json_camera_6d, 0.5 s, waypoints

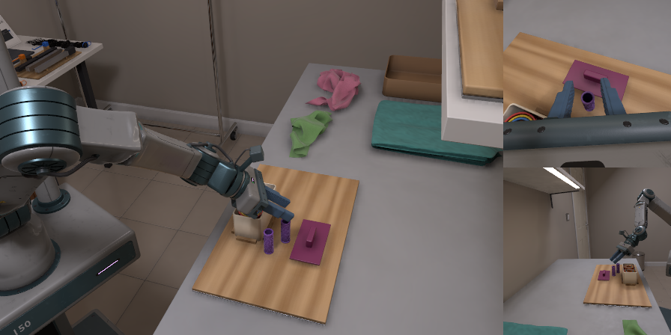R 73 89 981, 80 43 43, 12 58 -81, 36. Camera 761, -4 -81 -59
{"arm": {"position": [0.073, 0.089, 0.981], "rotation": [0.594, -0.690, -0.413, 0.116, 0.581, -0.805], "gripper": 0.036}}

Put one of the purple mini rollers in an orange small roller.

{"arm": {"position": [0.074, 0.113, 0.999], "rotation": [0.594, -0.690, -0.413, 0.116, 0.581, -0.805], "gripper": 0.036}}
